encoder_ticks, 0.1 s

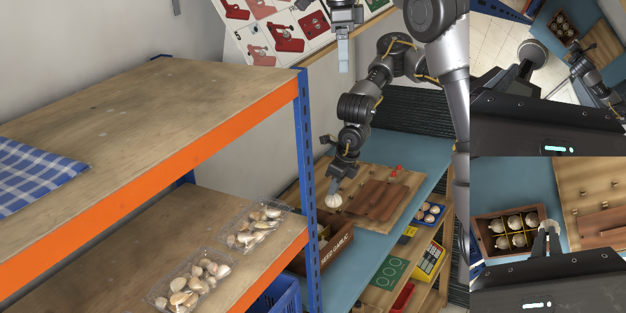R joints 106 29 -114 119 -71 -15 5, 528 -215 1003, 34 -5 -94, -13 -99 0, 7. L joints 165 -14 -141 65 -8 94 -127, 426 -43 1463, 0 0 -100, 34 -94 0, 110. Torso joints 788. Base. Camera 53 1015 1811, 49 -75 -45, -86 -49 -12
3255,2374,747,3399,1241,1874,2109,7,3922,1891,446,2789,1955,3122,603,110,788,0,0,2048

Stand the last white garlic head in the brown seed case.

3266,2279,725,3412,1253,1876,2214,0,3922,1891,447,2790,1955,3121,603,110,789,0,0,2048
